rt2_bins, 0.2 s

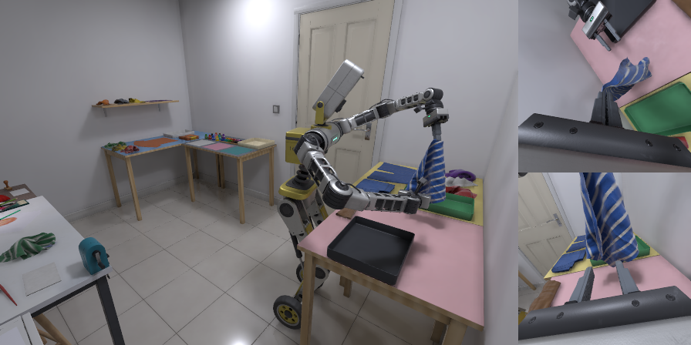R 498 -49 955, 14 98 -17, 99 -14 0, 40. L 538 102 1175, 22 -44 -87, -39 78 -50, 2. Base. Camera 428 -1255 1429, -49 80 -34, 86 51 -2

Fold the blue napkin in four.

0 128 136 127 128 128 128 170 128 128 128 128 128 128 255 128 128 128
